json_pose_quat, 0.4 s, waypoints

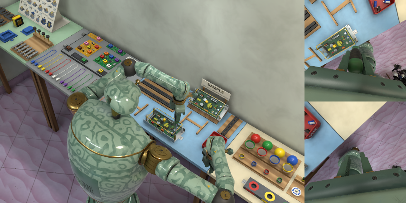R 332 -386 121, 1 0 -100, -47 -88 0, 28. L 432 -104 219, 1 0 -100, -70 -72 0, 29. Base. Camera -557 -688 1602, 53 40 -75, 63 -78 2
{"right": {"position": [0.332, -0.386, 0.121], "rotation": [0.000, 0.970, -0.244, 0.007], "gripper": 0.028}, "left": {"position": [0.432, -0.104, 0.219], "rotation": [0.001, 0.926, -0.377, 0.003], "gripper": 0.029}, "base": [0.000, 0.000, 0.000]}

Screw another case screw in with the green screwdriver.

{"right": {"position": [0.332, -0.385, 0.121]}, "left": {"position": [0.433, -0.104, 0.219], "rotation": [0.003, 0.645, -0.764, 0.002], "gripper": 0.019}}
